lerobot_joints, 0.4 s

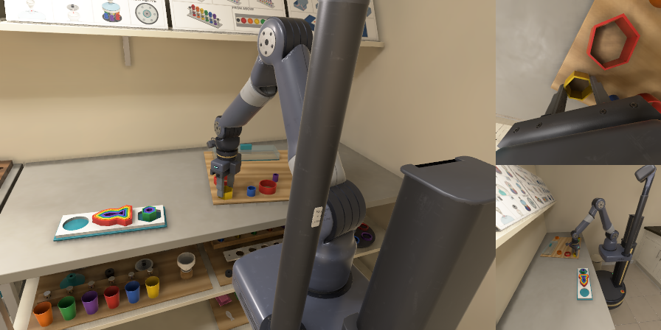R joints -11 38 96 0 45 -25, 474 83 32, 1 0 -100, 59 -81 0, 45. Torso joints 514. Base. Camera -360 388 558, 82 -37 -44, -38 -92 7
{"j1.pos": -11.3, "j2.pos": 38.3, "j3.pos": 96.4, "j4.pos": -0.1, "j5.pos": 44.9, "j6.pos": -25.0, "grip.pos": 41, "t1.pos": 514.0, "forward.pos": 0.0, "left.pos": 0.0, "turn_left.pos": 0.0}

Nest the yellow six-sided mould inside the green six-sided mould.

{"j1.pos": -12.1, "j2.pos": 36.8, "j3.pos": 96.0, "j4.pos": -0.1, "j5.pos": 46.9, "j6.pos": -24.4, "grip.pos": 32, "t1.pos": 513.9, "forward.pos": 0.0, "left.pos": -0.1, "turn_left.pos": 0.0}
